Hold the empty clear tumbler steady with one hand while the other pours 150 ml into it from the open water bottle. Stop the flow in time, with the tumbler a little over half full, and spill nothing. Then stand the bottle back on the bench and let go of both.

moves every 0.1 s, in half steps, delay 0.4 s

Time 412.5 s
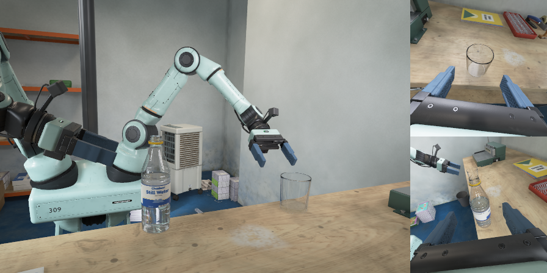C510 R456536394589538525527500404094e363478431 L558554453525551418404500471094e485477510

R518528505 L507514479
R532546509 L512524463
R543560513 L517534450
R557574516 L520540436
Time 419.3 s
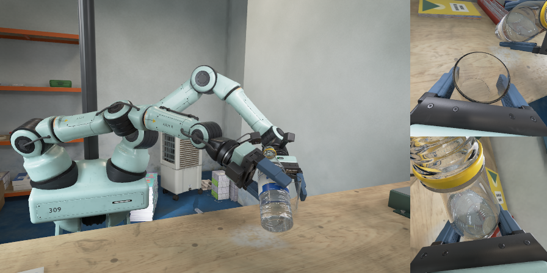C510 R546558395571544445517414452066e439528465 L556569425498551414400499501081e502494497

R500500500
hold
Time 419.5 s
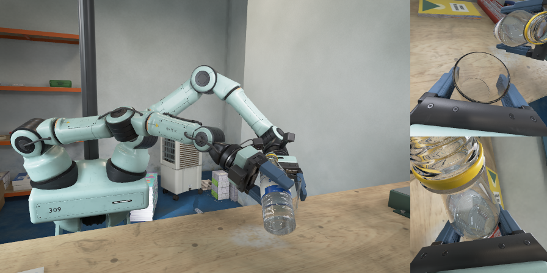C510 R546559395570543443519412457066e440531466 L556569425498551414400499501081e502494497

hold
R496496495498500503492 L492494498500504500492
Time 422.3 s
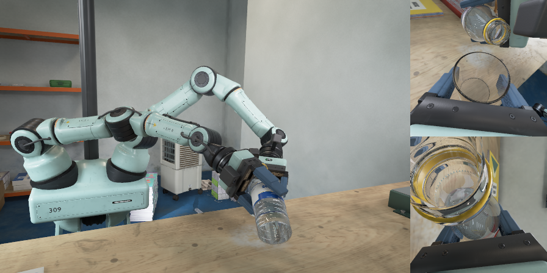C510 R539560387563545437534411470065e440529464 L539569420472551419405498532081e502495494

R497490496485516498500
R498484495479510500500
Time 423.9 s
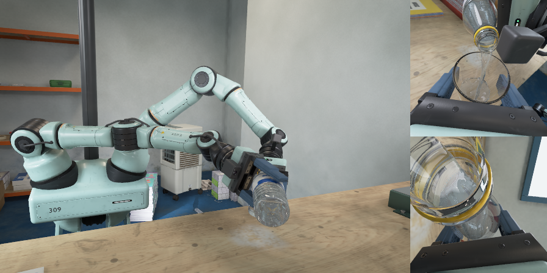C510 R539554385555526421533406491065e442540469 L539569420472551419405498532081e502495494

R500494500497500501500
hold
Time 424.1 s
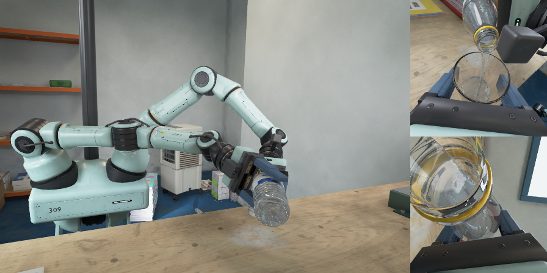C510 R539554385555526420533406491065e442540469 L539569420472551419405498532081e502495494

R500496500496500500500
R500496500
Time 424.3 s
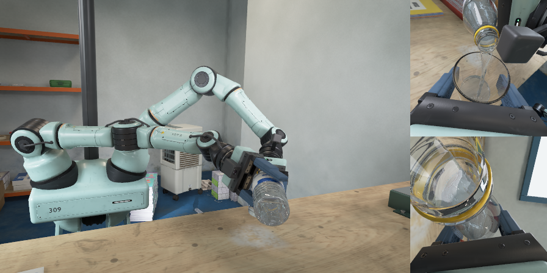C510 R539553385555526420533406492065e442540469 L539569420472551419405498532081e502495494

hold
R499496502
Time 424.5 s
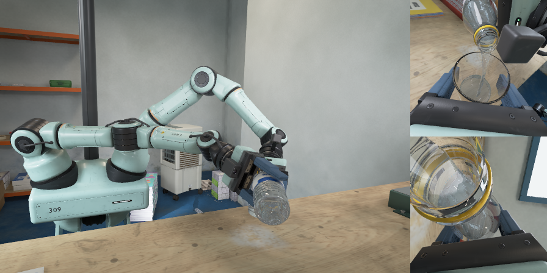C510 R539553385554526420533406492065e442540469 L539569420472551419405498532081e502495494

R499496502497500501500
hold
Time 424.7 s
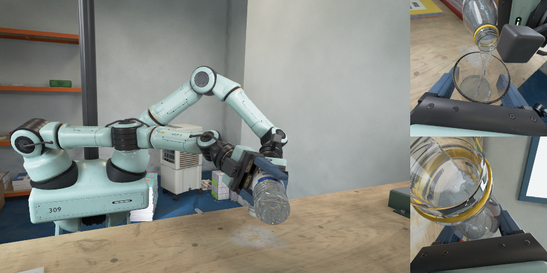C510 R539553385554525420533406493065e442540469 L539569420472551419405498532081e502495494

R500496500
R500496500497500501500
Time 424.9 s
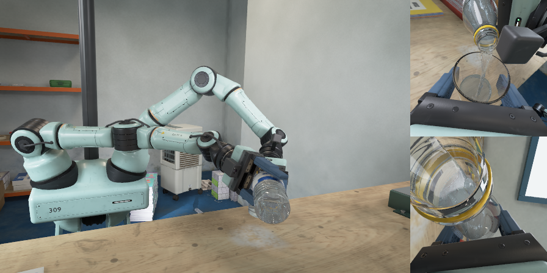C510 R539553385555524420533406494065e442540469 L539569420472551419405498532081e502495494

hold
hold
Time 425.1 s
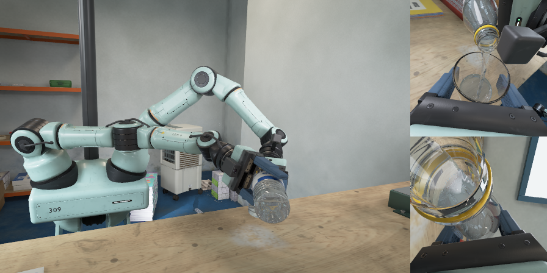C510 R539552385554524420533406494065e442540469 L539569420472551419405498532081e502495494

hold
hold
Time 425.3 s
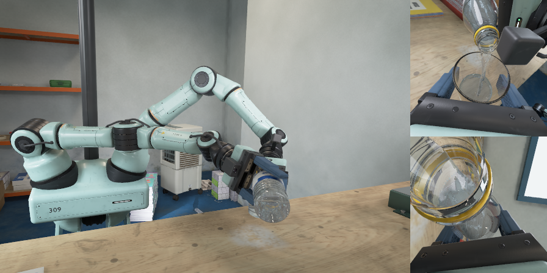C510 R539552385554524420533406495065e442540469 L539569420472551419405498532081e502495494

hold
hold
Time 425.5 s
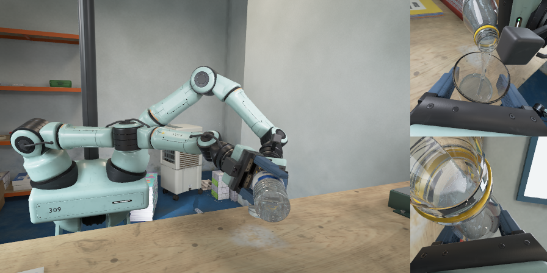C510 R539552385554523419534406495065e442540469 L539569420472551419405498532081e502495494

hold
hold
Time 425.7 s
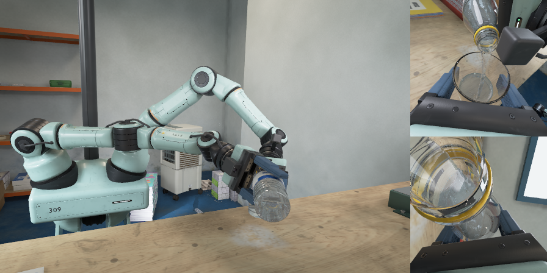C510 R539552385554523419534406495065e442540469 L539569420472551419405498532081e502495494

hold
hold
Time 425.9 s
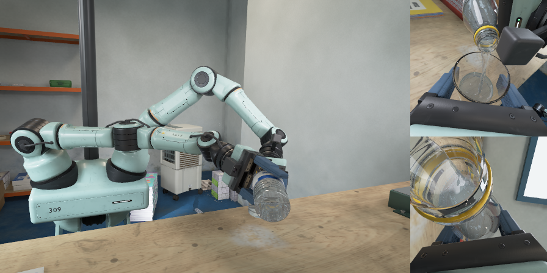C510 R539552385554523419534406495065e442540469 L539569420472551419405498532081e502495494

hold
hold
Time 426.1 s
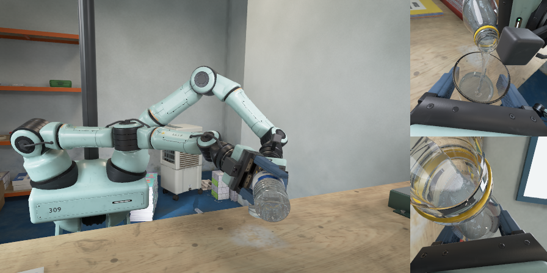C510 R539552385554523419534406495065e442540469 L539569420472551419405498532081e502495494

hold
R500496500498500499500
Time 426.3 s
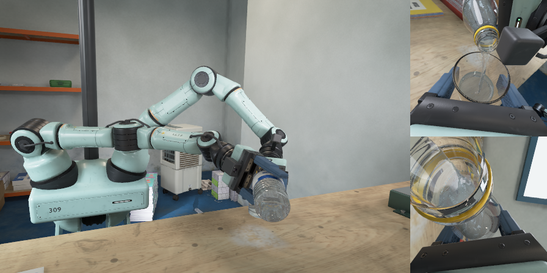C510 R539552385554523419534406495065e442540469 L539569420472551419405498532081e502495494

R500494500496500500500
R500492500
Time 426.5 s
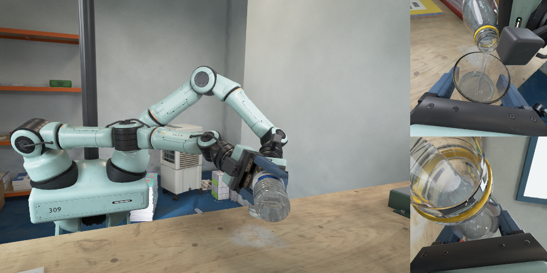C510 R539552385554523419534406495065e442540469 L539569420472551419405498532081e502495494

R499494502496500500500
hold
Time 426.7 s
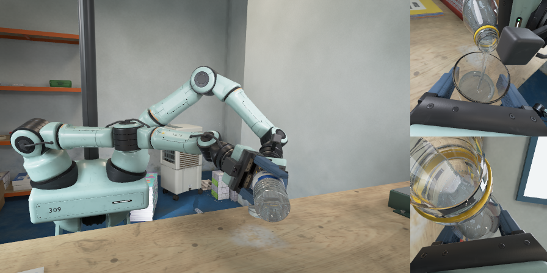C510 R539552385554523419534406495065e442540469 L539569420472551419405498532081e502495494

hold
hold
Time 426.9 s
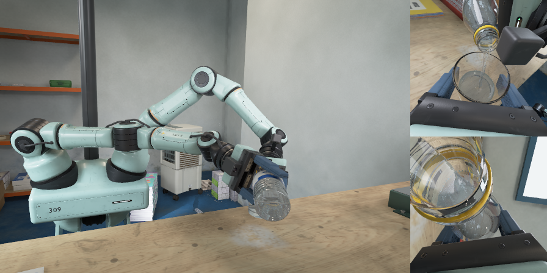C510 R539552385554522419534406497065e442541469 L539569420472551419405498532081e502495494

hold
hold
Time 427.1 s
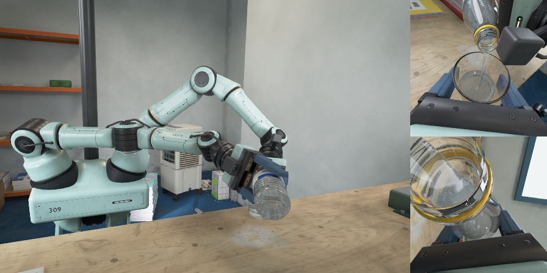C510 R539551385554522419534406498065e442541470 L539569420472551419405498532081e502495494

hold
hold
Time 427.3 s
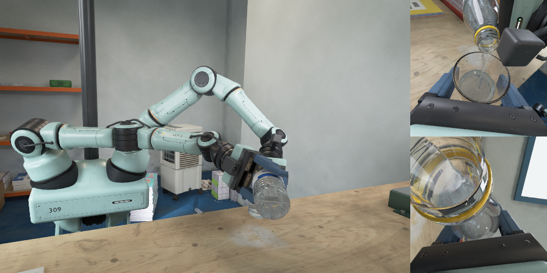C510 R539551385554521419534406498065e442541470 L539569420472551419405498532081e502495494

hold
hold
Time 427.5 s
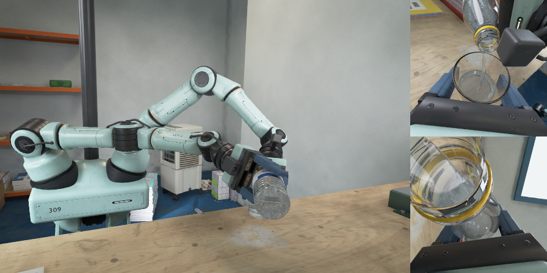C510 R539551385554521419533406498065e442541470 L539569420472551419405498532081e502495494

hold
hold
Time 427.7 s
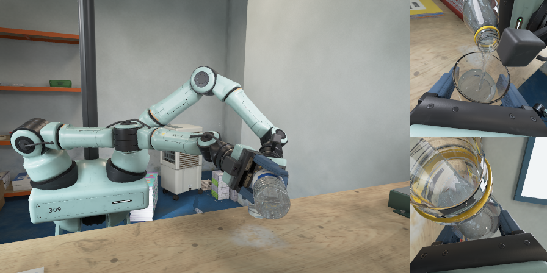C510 R539551385554521419533406498065e442541470 L539569420472551419405498532081e502495494

hold
hold
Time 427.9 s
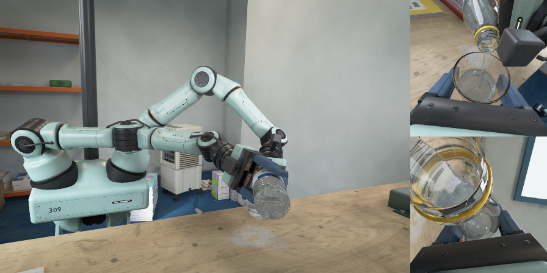C510 R539551385554521419533406498065e442541470 L539569420472551419405498532081e502495494

hold
hold
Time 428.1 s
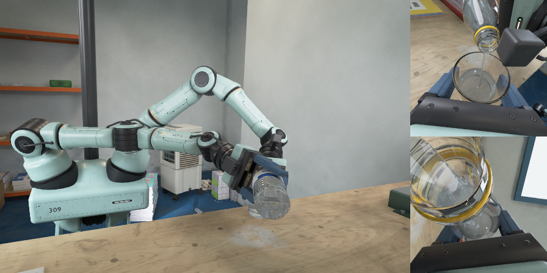C510 R539551385554521419533406498065e442541470 L539569420472551419405498532081e502495494

hold
hold
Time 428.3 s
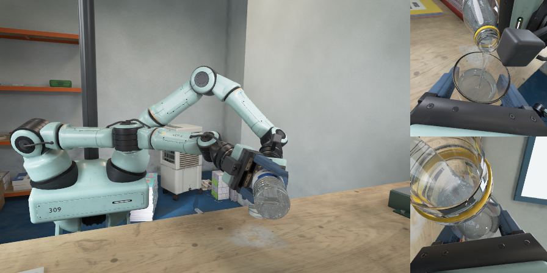C510 R539551385554521419533406498065e442541470 L539569420472551419405498532081e502495494

R500500500
R498508499507500499500
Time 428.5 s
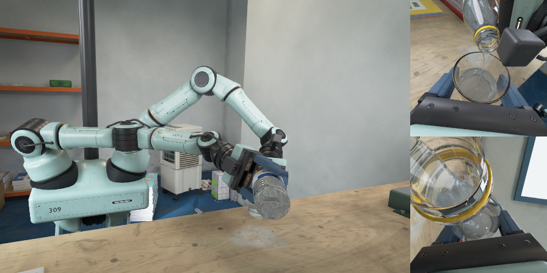C510 R539551385554521419533406498065e442541470 L539569420472551419405498532081e502495494

R498518499515500497500
R500530500527500497500
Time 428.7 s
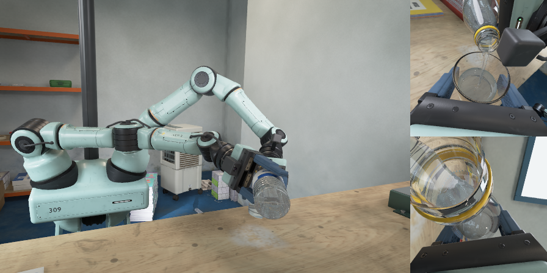C510 R539551385554521419533406498065e442541470 L539569420472551419405498532081e502495494

R501536503537500495500
R502538505541500496500
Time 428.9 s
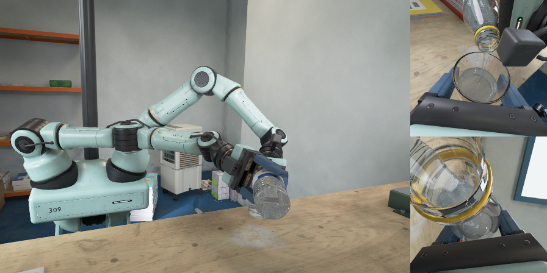C510 R539551385554522419533406497065e442541470 L539569420472551419405498532081e502495494

R501532507542500494500
R498516508541500496500
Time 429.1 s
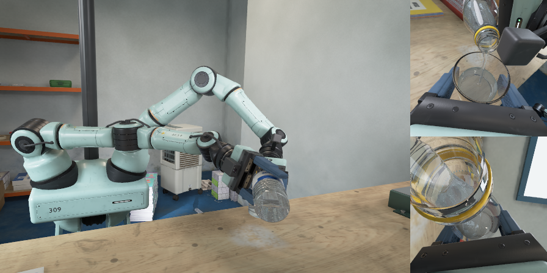C510 R539553385555526420533406492065e442540469 L539569420472551419405498532081e502495494

R493496508540500495500
R483476509544500495500
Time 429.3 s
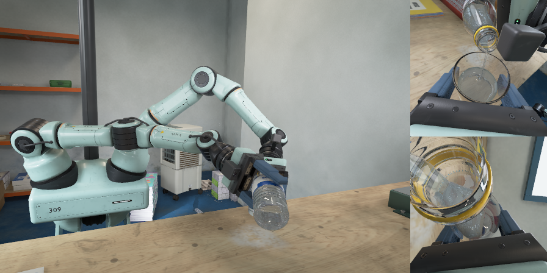C510 R539557385555533423531407482065e441538467 L539569420472551419405498532081e502495494

R473468512547500494500
R458466513550500493500
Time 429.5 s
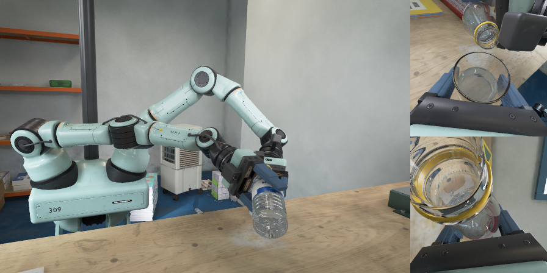C510 R539559386555541427530409472065e441536465 L539569420472551419405498532081e502495494

R446468518552498493500
R432472519552498493500e467394514
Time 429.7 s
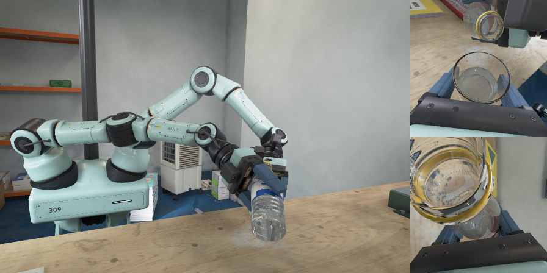C510 R538558386556548432529412462065e440532462 L539569420472551419405498532081e502495494

R421478522554498494500e458392509
R412482526553498495500e450392504
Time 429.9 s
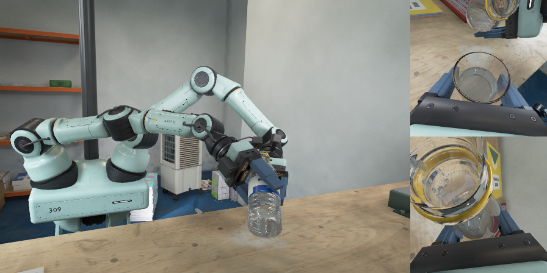C510 R535555387556555439527418451065e438525462 L539569420472551419405498532081e502495494

R403484526553498495500
R395490528553496495500
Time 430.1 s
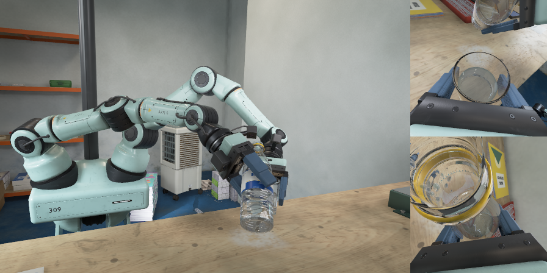C510 R531553388558562447526425440065e436517463 L539569420472551419405498532081e502495494

R389494530553496495500
R387500531552494497500
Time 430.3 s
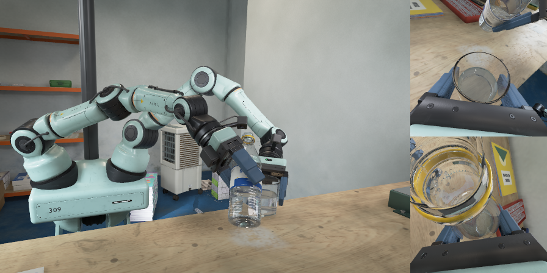C510 R524551390559568457525434430065e433509464 L539569420472551419405498532081e502495494

R383504529554494498500
R383512529555494496500
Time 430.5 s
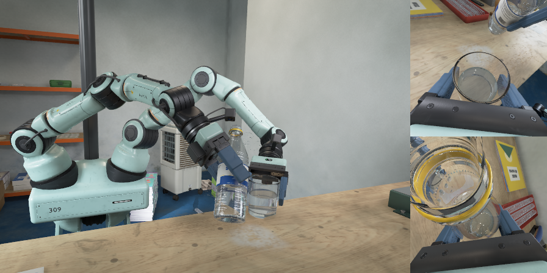C510 R517550392560572467524444421065e428500463 L539569420472551419405498532081e502495494

R386518528553494495500
R394526526551494494500e438466451
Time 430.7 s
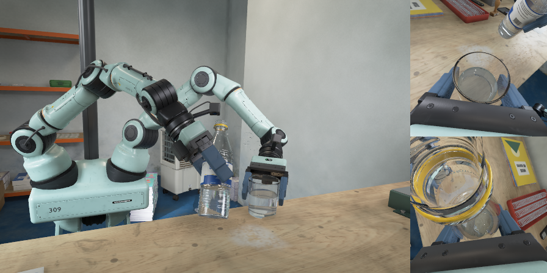C510 R508550394562575478525455414065e421493461 L539569420472551419405498532081e502495494

R405532522549494495500
R421540518539496496500
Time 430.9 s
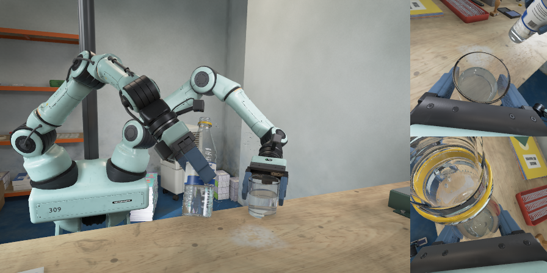C510 R500551396563577490526467409065e415488457 L539569420472551419405498532081e502495494

R440546512531498497500
R461544508
